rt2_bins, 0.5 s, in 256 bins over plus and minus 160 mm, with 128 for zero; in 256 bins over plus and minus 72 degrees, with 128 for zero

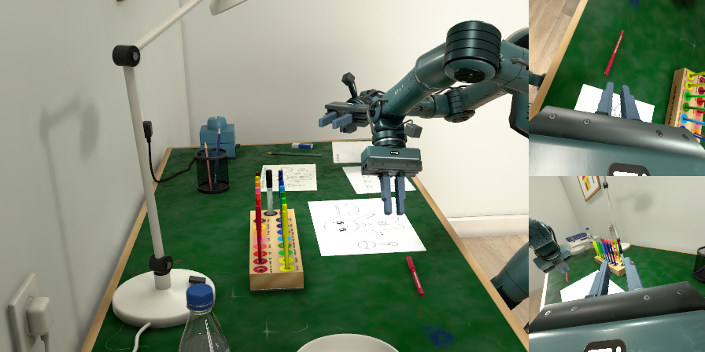R 539 -164 178, 54 84 0, 84 -54 -1, 26. L 434 177 92, 1 61 -80, 98 16 13, 14. Base. Camera 624 1404 594, 5 -94 -33, -100 -3 -4

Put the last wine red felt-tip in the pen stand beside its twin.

0 128 128 128 128 128 128 194 113 131 103 147 142 116 222 128 128 128
